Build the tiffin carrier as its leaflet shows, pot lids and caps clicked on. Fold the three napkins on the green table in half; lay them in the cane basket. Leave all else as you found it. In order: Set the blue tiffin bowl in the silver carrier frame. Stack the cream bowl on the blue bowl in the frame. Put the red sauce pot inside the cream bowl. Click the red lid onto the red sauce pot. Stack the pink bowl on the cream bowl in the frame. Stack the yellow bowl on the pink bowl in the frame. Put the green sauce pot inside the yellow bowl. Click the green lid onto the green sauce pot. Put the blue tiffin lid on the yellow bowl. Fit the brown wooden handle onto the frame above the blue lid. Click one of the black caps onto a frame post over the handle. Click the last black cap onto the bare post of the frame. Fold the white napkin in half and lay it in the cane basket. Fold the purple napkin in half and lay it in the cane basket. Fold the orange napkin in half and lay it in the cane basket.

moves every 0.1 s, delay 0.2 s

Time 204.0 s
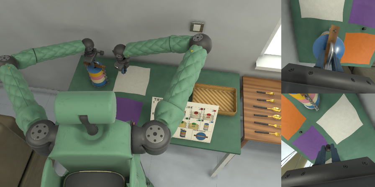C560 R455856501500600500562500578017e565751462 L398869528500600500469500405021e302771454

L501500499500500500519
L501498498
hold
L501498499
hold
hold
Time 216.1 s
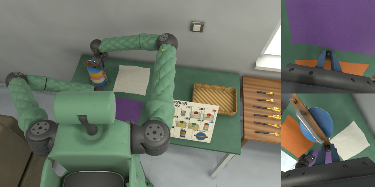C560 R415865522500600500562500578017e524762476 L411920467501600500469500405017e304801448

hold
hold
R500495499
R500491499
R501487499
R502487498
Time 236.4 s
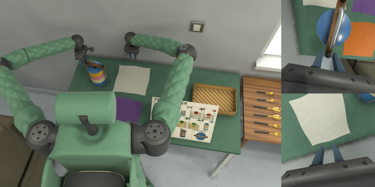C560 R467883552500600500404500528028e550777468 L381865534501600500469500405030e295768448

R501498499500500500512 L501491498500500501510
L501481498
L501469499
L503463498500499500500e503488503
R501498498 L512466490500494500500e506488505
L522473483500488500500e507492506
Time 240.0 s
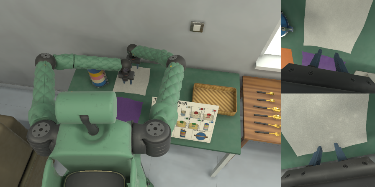C560 R468918556500600500401500517040e537799468 L457899505500600500598500481040e346792472

L500529499
L499520498
L499509499
hold
hold
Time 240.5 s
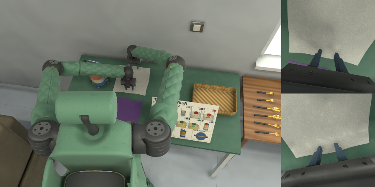C560 R468919556500600500401500517040e537800468 L459918505500600500599500483040e352804470

hold
hold
hold
R498498499 L498498499
hold
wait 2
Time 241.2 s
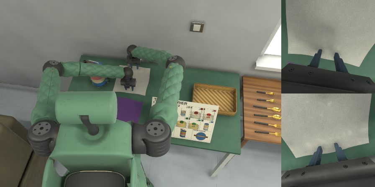C560 R467919556500600500401500517040e536800468 L458919505500600500599500483040e352805470

R500499499 L500499499
L500500499
R500500499 L500501499
R500501499 L499502499
R500502499 L499502499
R500501499 L500502499
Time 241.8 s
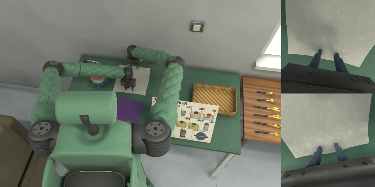C560 R467920556500600500401500517040e536800468 L458920505500600500599500483040e352805470

R500500499 L500501498
hold
L499500499
hold
hold
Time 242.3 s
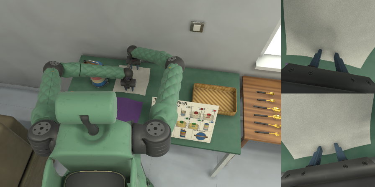C560 R468921556500600500401500517040e535801468 L458921505500600500599500483040e352806470

R499499499500500500497 L500500499500500500497
hold
hold
R500499498500500500497 L499500499501500500497
hold
R500499499500500500497 L499500499500500500497
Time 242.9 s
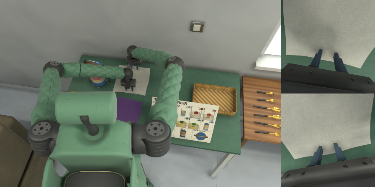C560 R468921556500600500401500517034e535802468 L458921505500600500599500483035e352806470

hold
R499499499500500500497 L499500499500500500497
hold
R499499498500500500497 L500500499500500500497
hold
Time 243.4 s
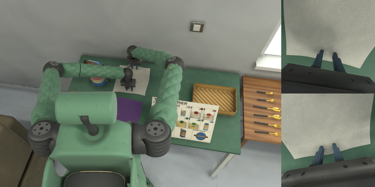C560 R468921556500600500401500517029e535802468 L458921505500600500599500483030e352806470

R499499499500500500497 L500500499500500500497
hold
R500499498500500500497 L499500499501500500497
hold
R500499499500500500497 L499500498500500500497
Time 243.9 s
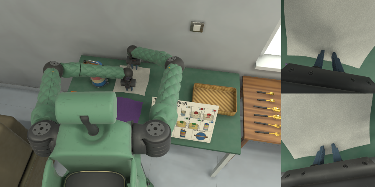C560 R467921556500600499401500517020e535802468 L458921505500600500599500483022e352806470

hold
R499499498501500500497 L500500499500500500497
hold
R500499499500500500497 L500500499500500500497
R500499499
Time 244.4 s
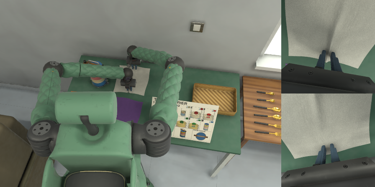C560 R468921556500600500401500517015e535802468 L458921505500600500599500483017e352806470

R500499499500500500497 L499500499500499500497
Le506502501
R499499499500500500497 L499500498500500500497
hold
R500499499500500500497 L500500499500500500497
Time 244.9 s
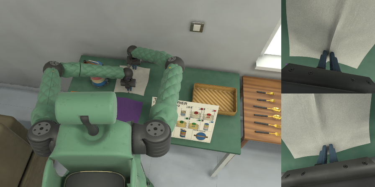C560 R468921556500600500401500517002e535802468 L458921505500600500599500484008e352806470

hold
hold
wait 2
R498497497500500500540
R497496496
R498496497
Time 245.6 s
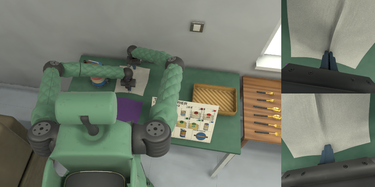C560 R468921556500600500401500517000e535802468 L458921505500600500599500484002e352806470

hold
hold
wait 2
R500499499
hold
R500500498
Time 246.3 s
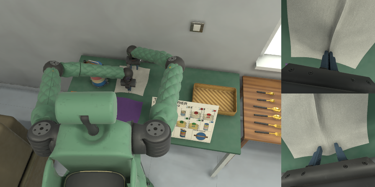C560 R467921555500600499401500517040e536801468 L458921505500600500599500484002e352805470

R500500499
R500501499
hold
R500501499
hold
hold
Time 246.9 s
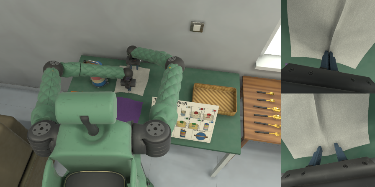C560 R467921555500600499402500517040e535802468 L458921505500600500599500484002e352805470

R500502499501500500497
hold
hold
R500502498500500500497
hold
R499502498500499500497
